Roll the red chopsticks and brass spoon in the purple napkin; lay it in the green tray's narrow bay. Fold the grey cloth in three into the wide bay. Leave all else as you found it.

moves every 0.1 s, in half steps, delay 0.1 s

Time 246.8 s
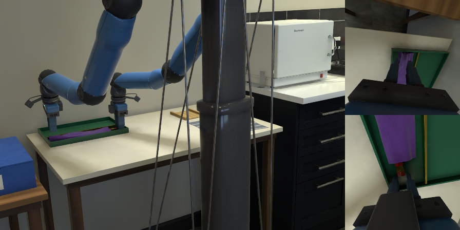C515 R437641708498600504452496587023e502566660 L372625666489597523457474587023e432571594

hold
R498500501500498500477
hold
R500500502
hold
hold
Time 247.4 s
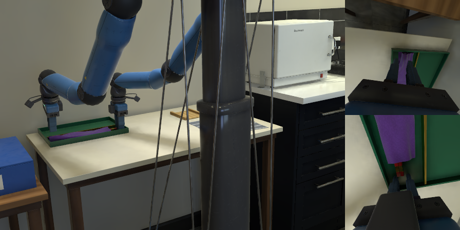C515 R437641708498600504451496587015e502566660 L372625666489597523457474587023e432571594

hold
hold
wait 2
R497500497
R491500494
R485498492
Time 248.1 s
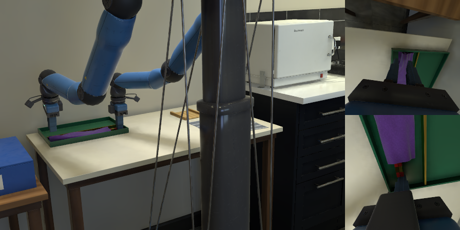C515 R436641708498600503451496587000e502566660 L372625666489597523457474587023e432571594

R482498491502500500500
R480498489
R483500487
R484498490500502500500
R484498490
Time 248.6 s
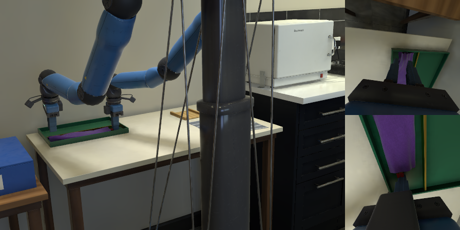C515 R432641705498600504451495587000e498563660 L372625666489597523457474587023e432571594

R484498492
R489500493
hold
R498500500
hold
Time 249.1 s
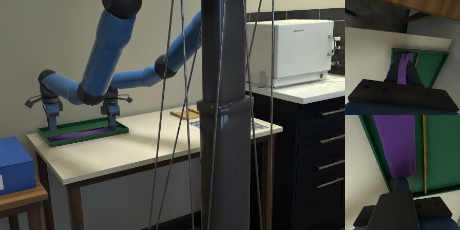C515 R429641703498600504452495587000e495561660 L371625666489597523457474587023e432571594

hold
hold
hold
hold
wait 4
R504496501
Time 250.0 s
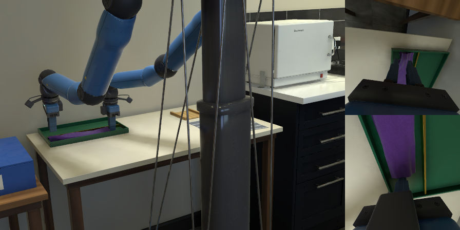C515 R429641704498600504452495587000e495561660 L372625666489597523457474587023e432571594

R510490502500500500510
R515478506 L506498500
R517468506500500500525 L515498500498500500507
R520464501 L538496497494500499500
R523462498500500500530 L561494497491500496500
